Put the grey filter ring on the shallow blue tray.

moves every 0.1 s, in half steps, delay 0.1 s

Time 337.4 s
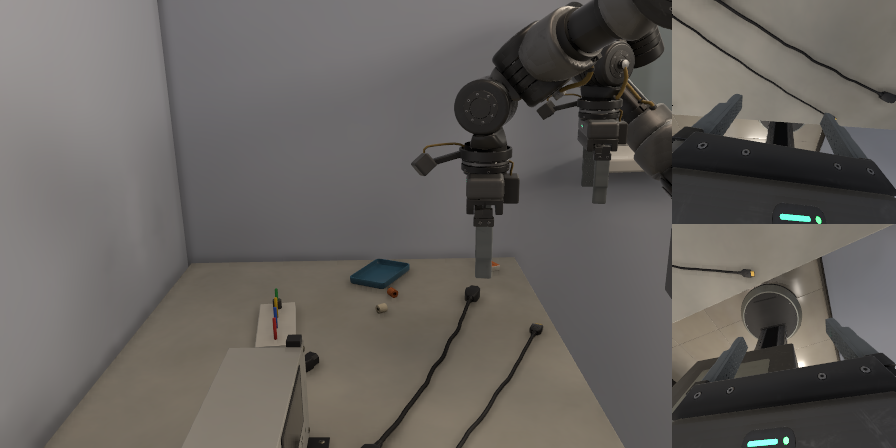C516 R607572521500600500521500598110e614507586 L548580465500600500521500598110e584488411

hold
B504500506
B516500521
B529501538
L490506497 B538502550
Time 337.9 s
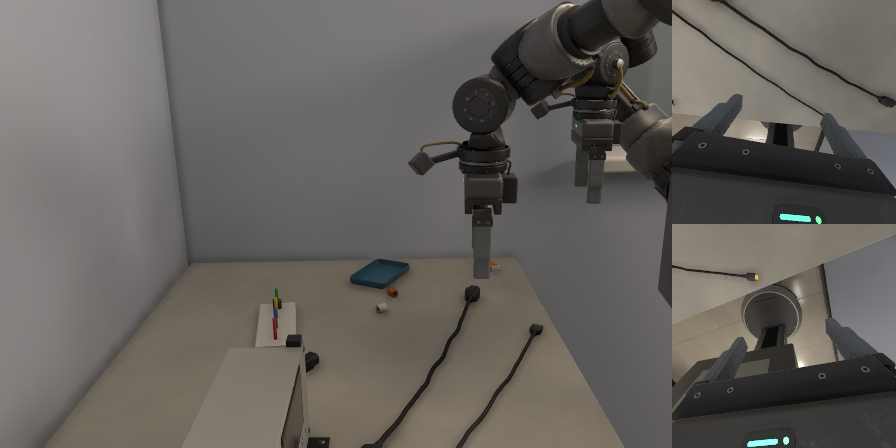C516 R602572520499600500517501599110e608507585 L545579461499600500517500599110e583488409

R490502497 B541502554
R498500497 L498500497 B537502548
B526501534
B513500515
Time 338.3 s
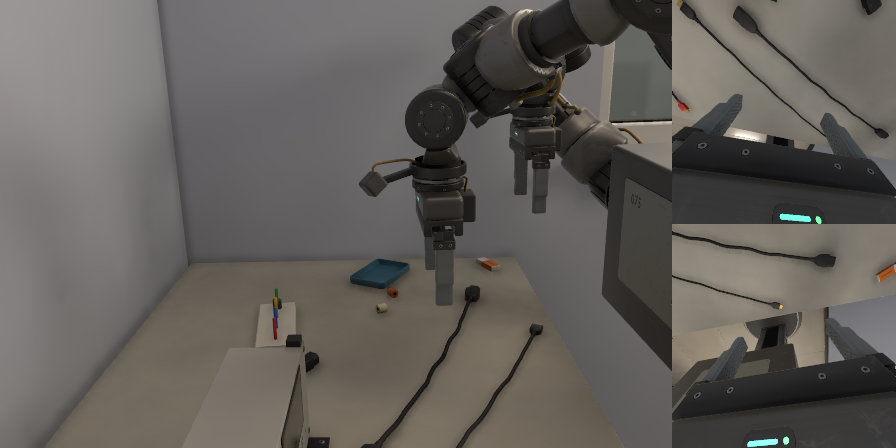C516 R574572511501600500501500600110e568507576 L527580443501600500501500600110e575488398

R510498503 L508496504
R508498504
hold
hold
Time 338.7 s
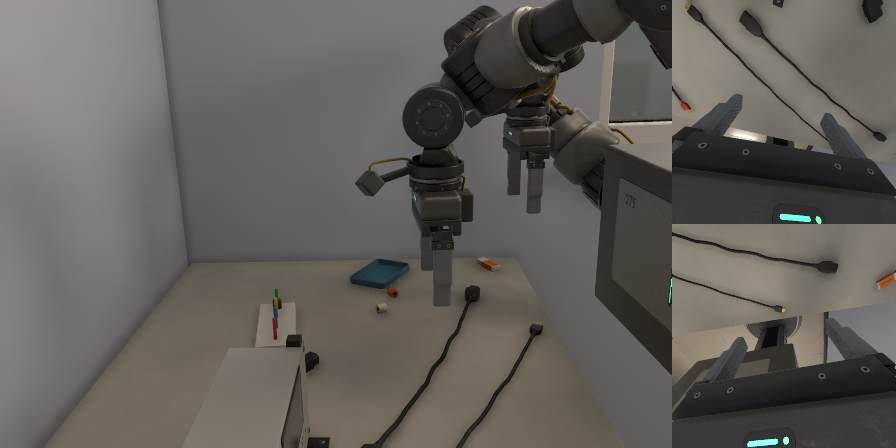C516 R575572511500600500500500600110e567507576 L528580444500600500501500600110e574488398

hold
hold
hold
R490502502501502502460
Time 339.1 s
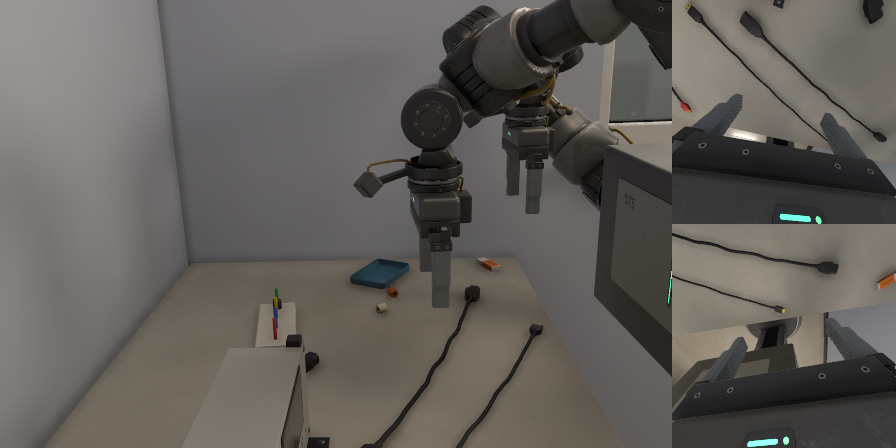C516 R574572511500600500500500600110e567507576 L527580443500600500501500600110e574488398

R472504505501506502460e507496503
R449508511503512505460e517488503
R429512518503518508500e519484499
R410516522505522511500e518480495
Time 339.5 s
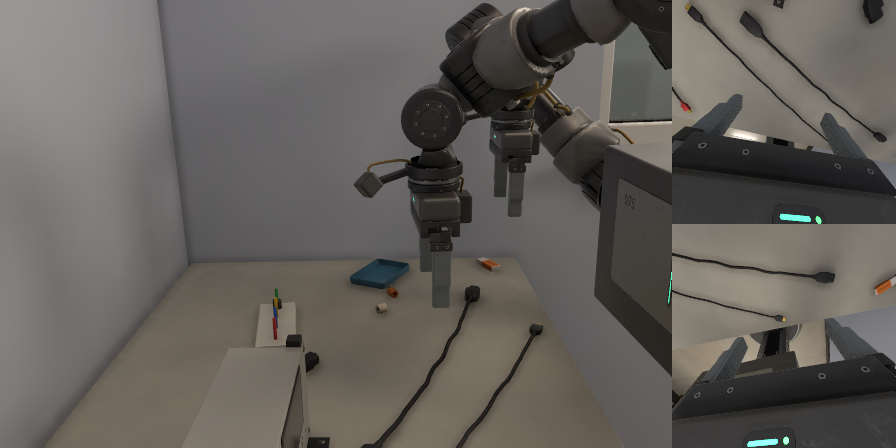C516 R564574513498600502509498600110e569505576 L527580443500600500501500600110e574488398

R397518524506526513500e517476483
R392518524506526513460e514474475
R392518524506526513460e509474467
R392520527506528515467e501478460
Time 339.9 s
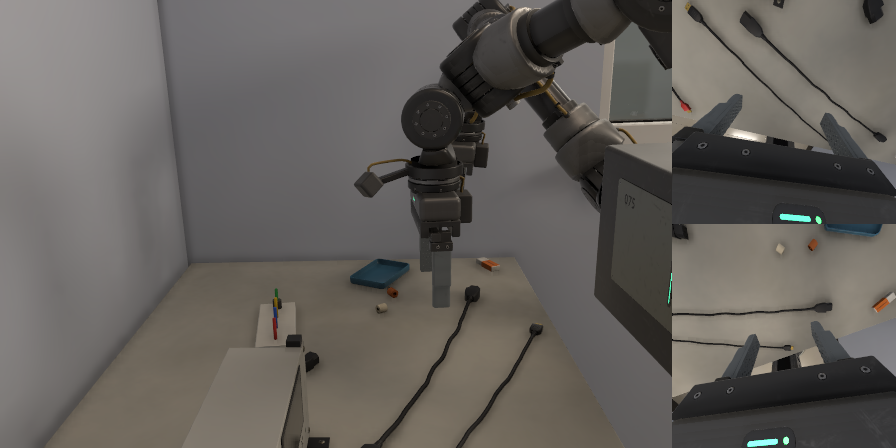C516 R544578518492599507526496597065e571501573 L527580443500600500501500600110e574488398

R394520526506528515500e491484455
R392522524508526514500e477494453
R391524525506526513500e462508456
R391526525506526513500
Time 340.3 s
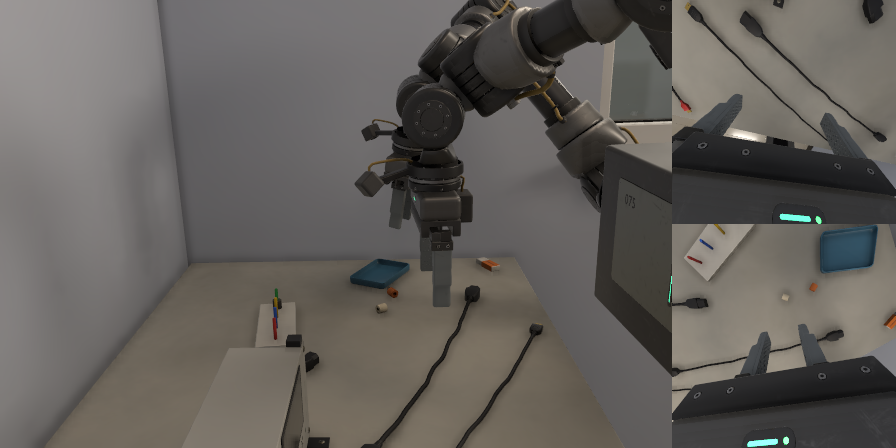C516 R521583524485598514545494589040e569498564 L527580443500600500501500600110e574488398

R394526526505526514500
R395528525506526515500
R395530525508526514500
R397534524506526513500
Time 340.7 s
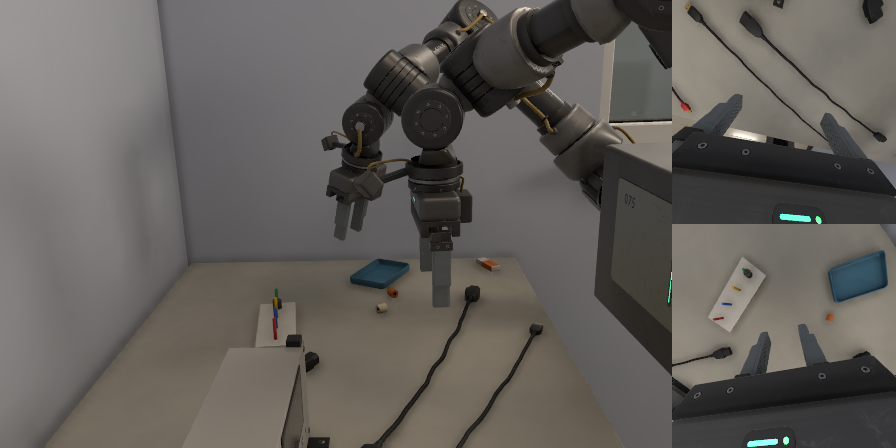C516 R495589530480595523564495576040e555506552 L527580444500600500501500600110e574487398

R400538524506526513500
R402544525506526513500
R407548521506526513500
R425552516506524513500
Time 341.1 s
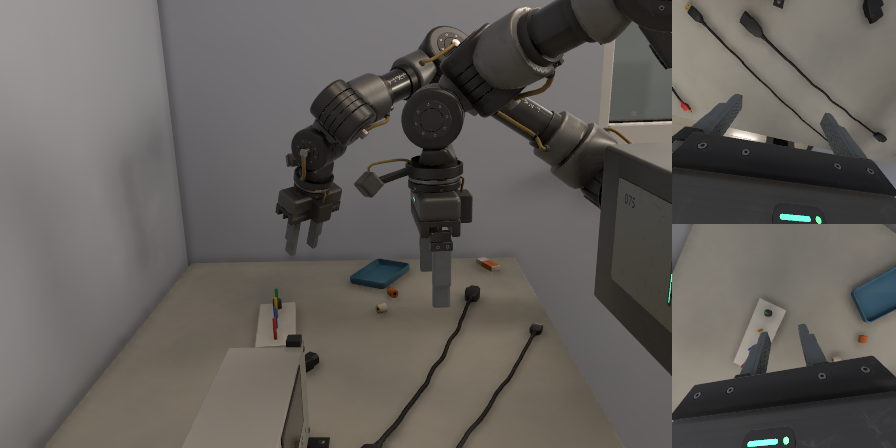C516 R474599536478593531579498562040e542519541 L527580444500600500501500600110e574487398

R445550512505518511500
R466542507502510506500
R483532504
R493520500501502502500
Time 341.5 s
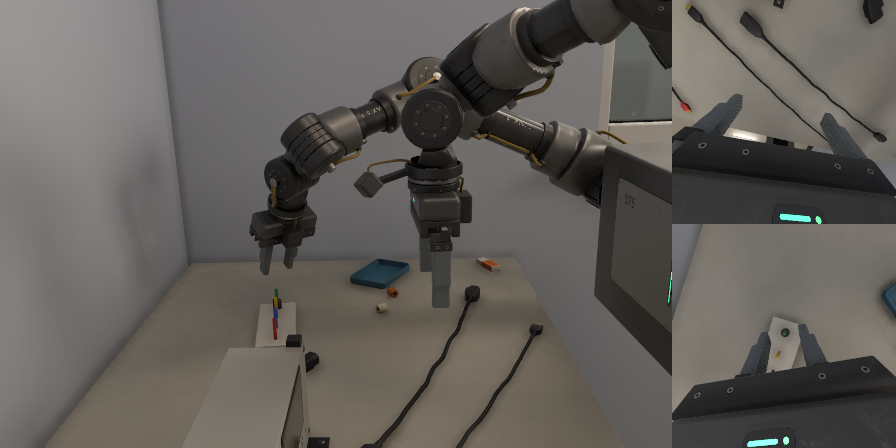C516 R466607538478591535584500554040e537528536 L527580443500600500501500600110e574488398

R499510498
hold
hold
hold
R500508500
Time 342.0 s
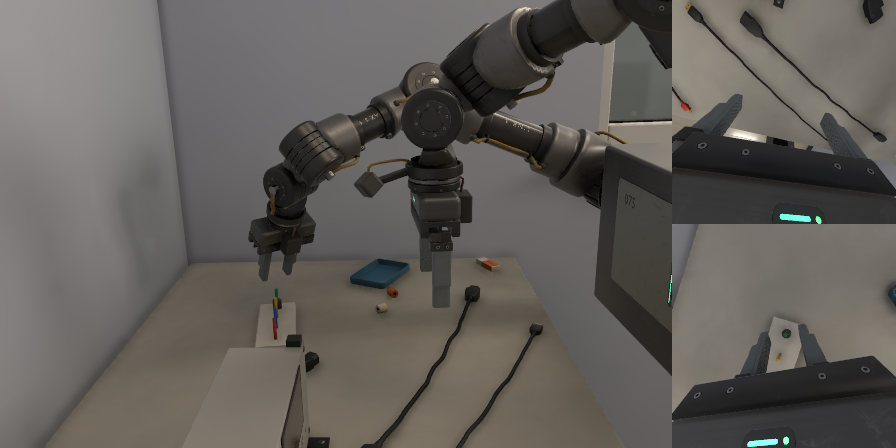C516 R465609537477591536584500554040e536530535 L527580443500600500501500600110e574488398

R500520497
R499536496500498500500
R500546497
R502546499
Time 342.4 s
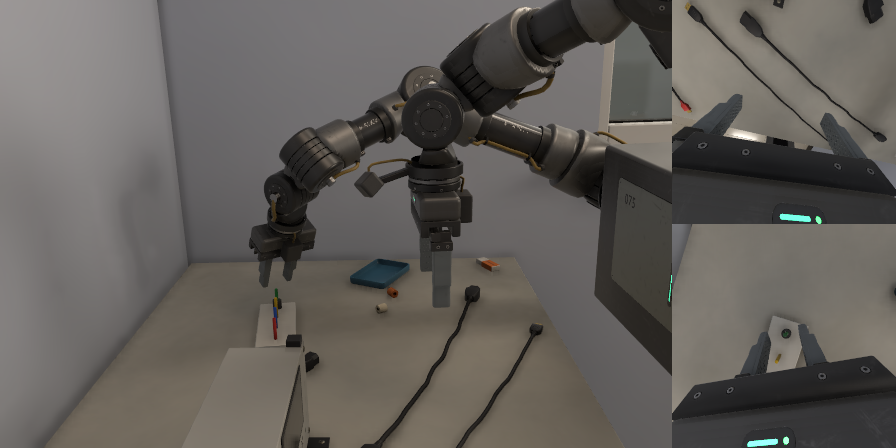C516 R465614537477591536584500554040e535532536 L527580443500600500501500600110e574488398

R500540500
R500530500
R499522498
R500512497
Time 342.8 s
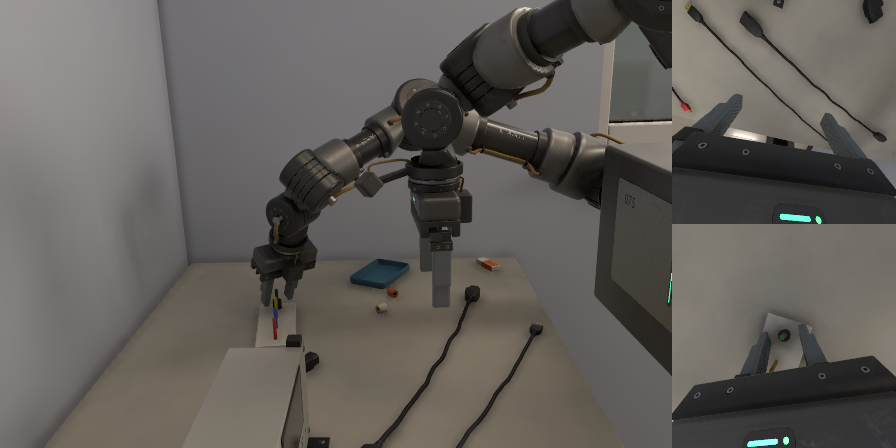C516 R465623537477591536584500555040e533537536 L527580443500600500501500600110e574488398

R500508500
hold
hold
hold
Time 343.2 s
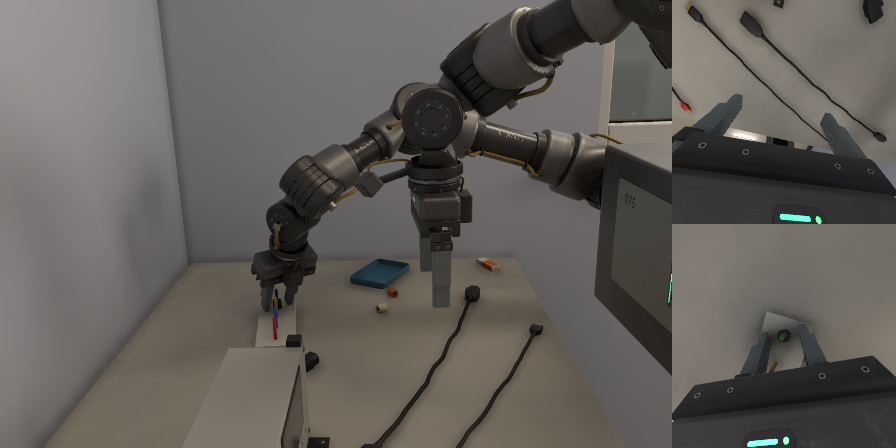C516 R465625537477591535584500555040e533538536 L527580443500600500501500600110e574488398

hold
R502498499500500500471
hold
R500500500
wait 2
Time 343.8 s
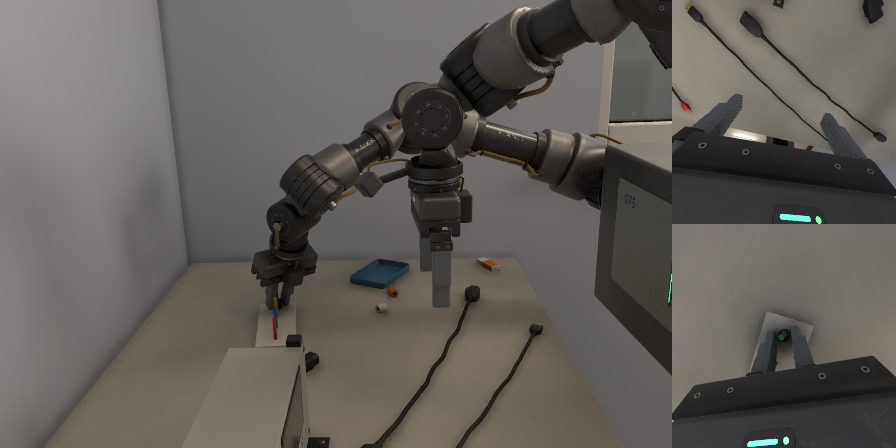C516 R465625537477591535584500555016e533538536 L527580443500600500501500600110e574488398

hold
R500500500500500500493
R501496502
R501490502
R501478502
R502468499
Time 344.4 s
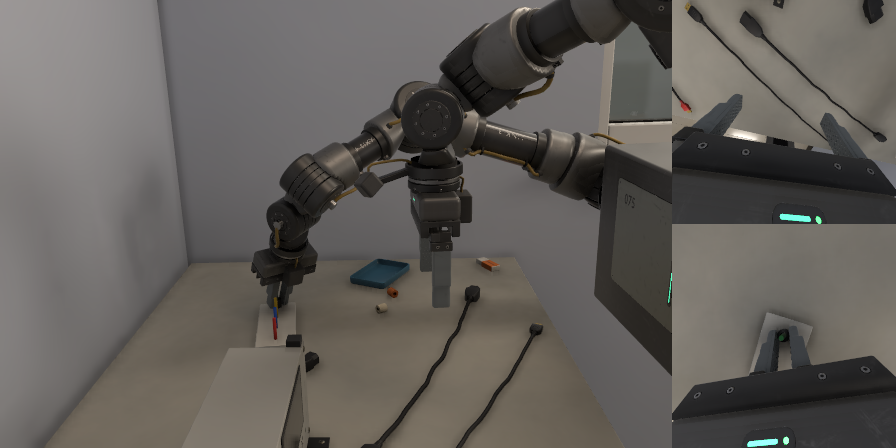C516 R465623537477591535584500555016e533537537 L527580443500600500501500600110e574488398

R502458499
R500454500
R500460500
R500474500
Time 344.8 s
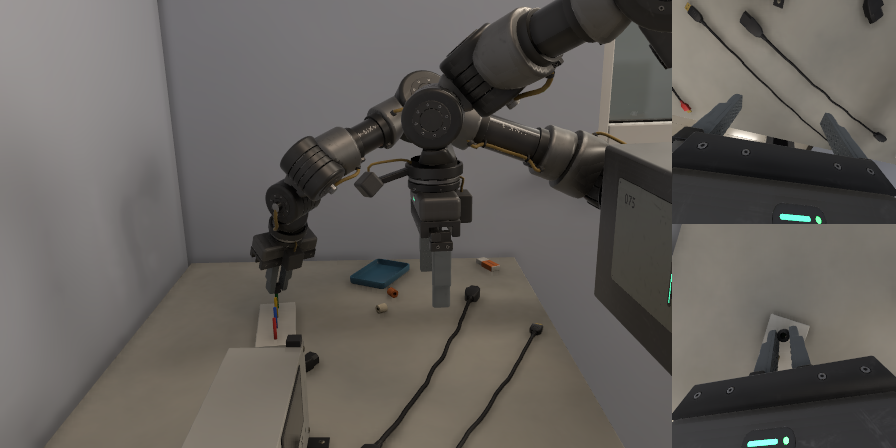C516 R465615537477591535584500555016e535533536 L527580443500600500501500600110e574488398

R500488500
hold
hold
R509498506500504500500
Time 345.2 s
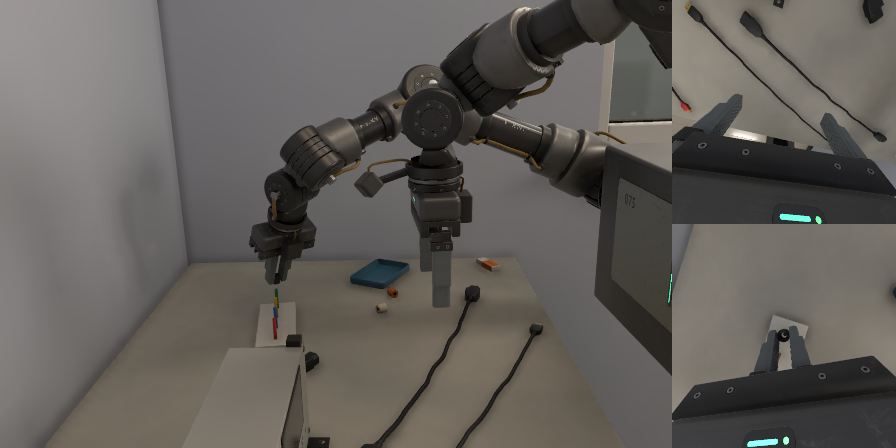C516 R465612537477591535584500555016e536531536 L527580443500600500501500600110e574488398

R518496512500508500500
R532496524498516501500
R545496537500524500500
R559496546500530500500
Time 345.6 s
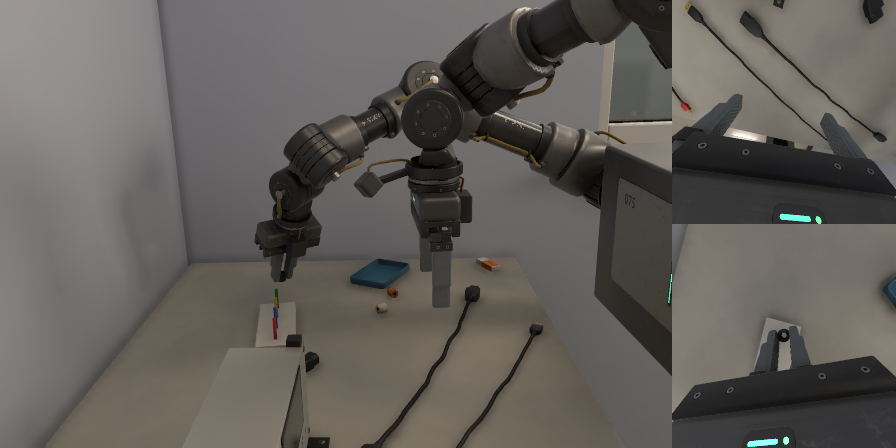C516 R471611541480591537588501547016e537528541 L527580443500600500501500600110e574488398

R567496550500534500500
R572496554500538500500
R572500554499538498500e521484547
R571502553500536497500e523480540
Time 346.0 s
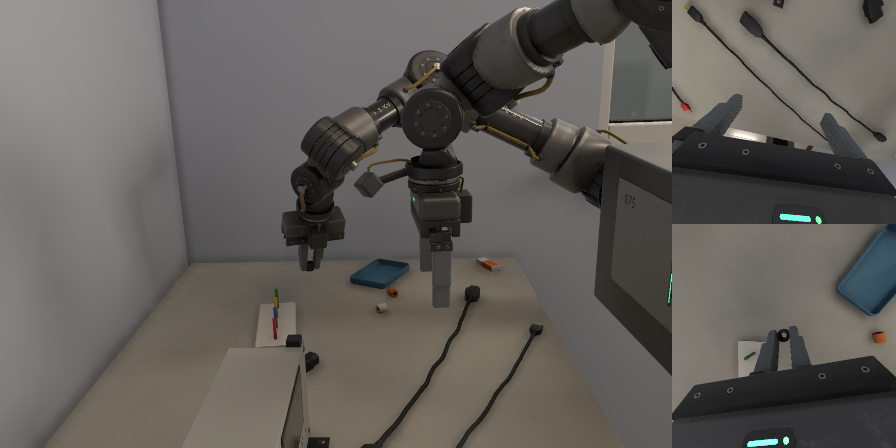C516 R485610552489591541597501522016e542524553 L527580443500600500501500600110e574488398

R571506553500538497500e522486546
R570508551500538500500e522490548
R570512551500536500500e525488543
R566516549499534498500e523494543
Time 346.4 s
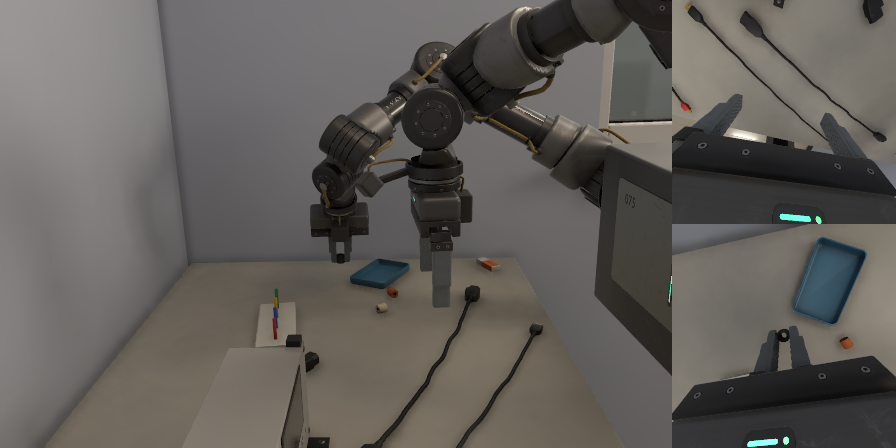C516 R501612563501591542600501495016e547521563 L527580443500600500501500600110e574488398

R563522544499532498500e518506546
R553528536500526500500
R540532528502518499500
R525530519
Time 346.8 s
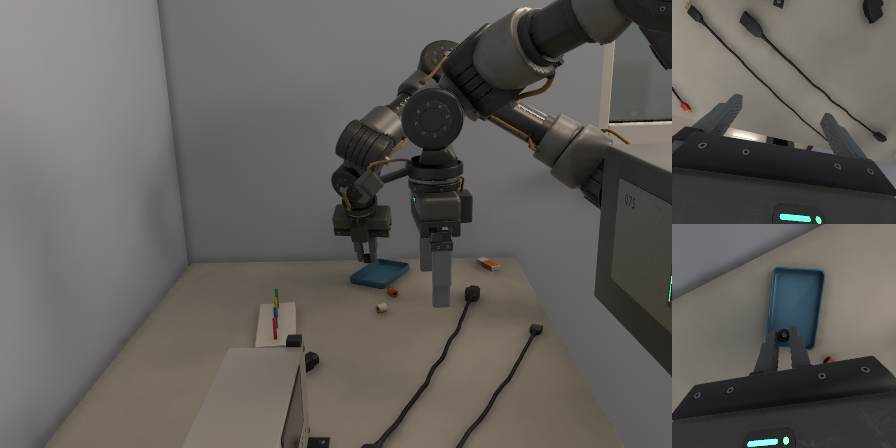C516 R512617572510591541597501475016e550523571 L527580443500600500501500600110e574488398

R513524508
R504516502
R501510502
R500504500
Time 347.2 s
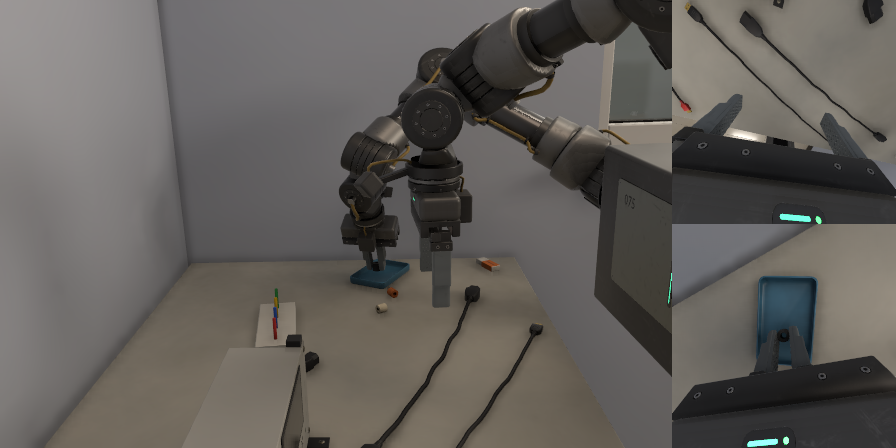C516 R516622574512590541596500471016e550526574 L527580443500600500501500600110e574488398

hold
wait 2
R500500500
R500504500
R500510500
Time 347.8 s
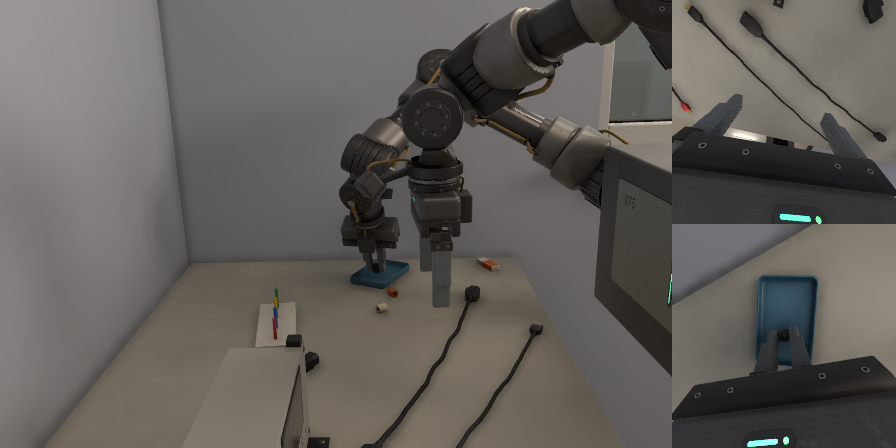C516 R516623574512591541596500471016e549526574 L527580443500600500501500600110e574488398

R500512500
R500510500
R500508500
R500506500
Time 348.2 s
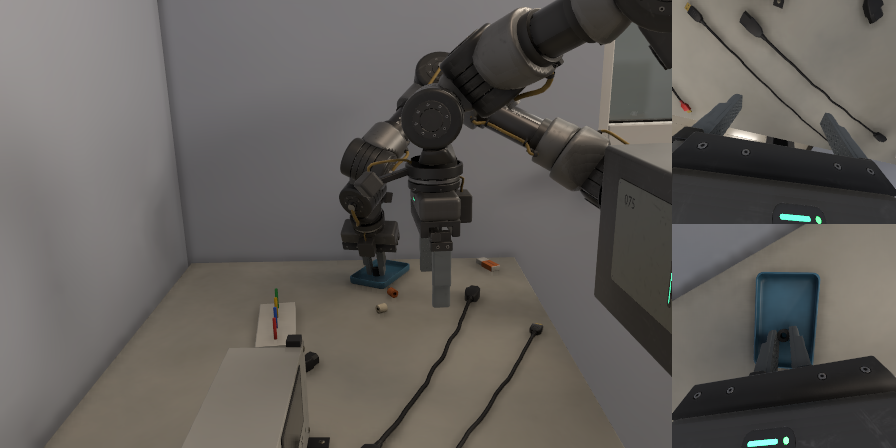C516 R516625574512591541596500471016e549528574 L527580443500600500501500600110e574488398

R500506500
R500506500
R500506500
R500500500
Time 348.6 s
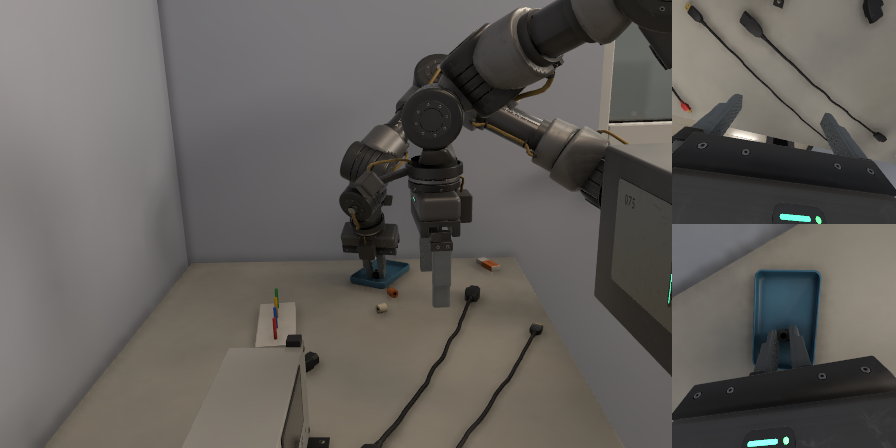C516 R516626574512591541596500471016e548529574 L527580443500600500501500600110e574488398

hold
hold
hold
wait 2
R500500500500500500518
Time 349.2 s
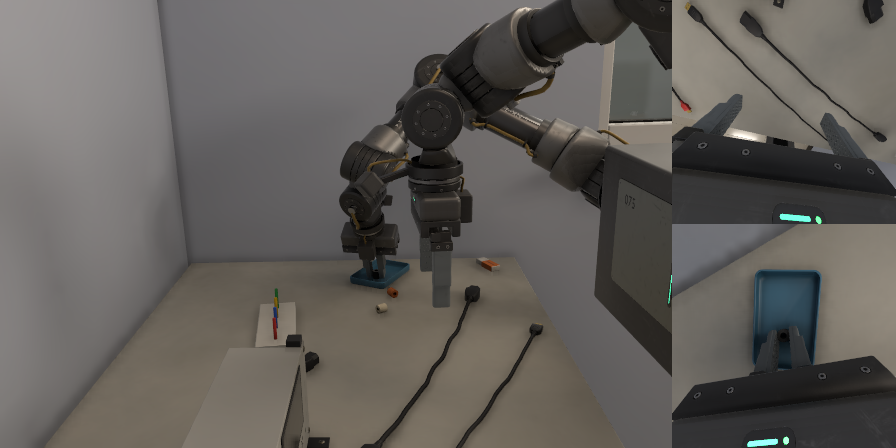C516 R516626574512591541596500471016e548529574 L527580443500600500501500600110e574488398

hold
hold
hold
R502498499
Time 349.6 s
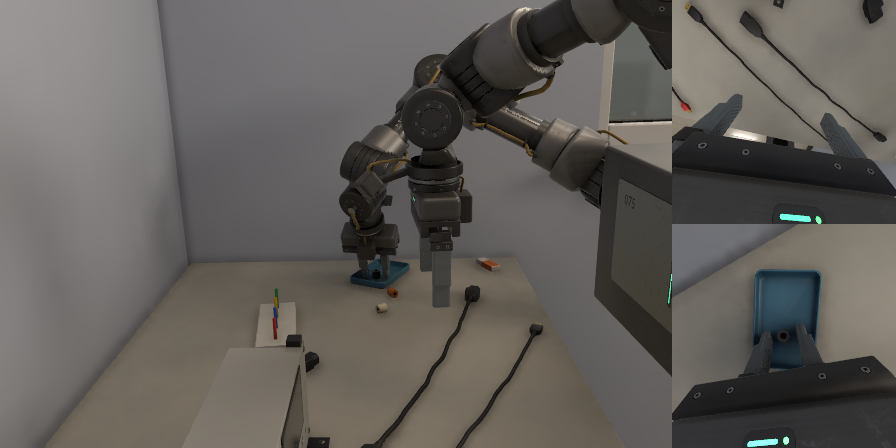C516 R515626574512591541596500471034e548529574 L527580443500600500501500600110e574488398

R502492499
R500484497
R498470494
R495456489
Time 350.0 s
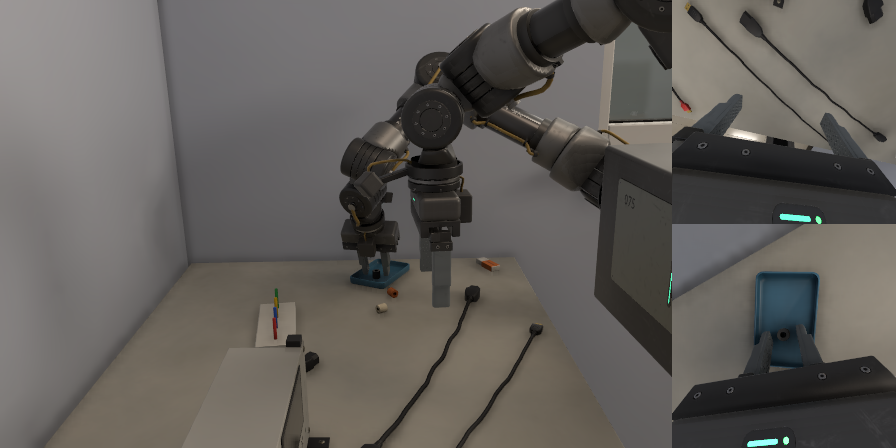C516 R515623574512591541596500471034e549526574 L527580444500600500501500600110e574488398

R491442484
R488434479e513452466
R484436474e511448453
R484446474e507462458
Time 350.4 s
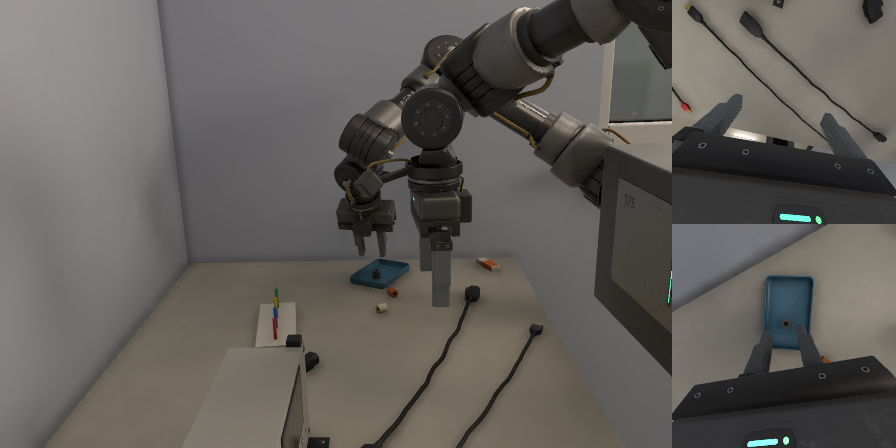C516 R513611570512591541596501471034e551520570 L527580444500600500501500600110e574488398

R486462480e505478472
R493478490
R496490498
R499498498
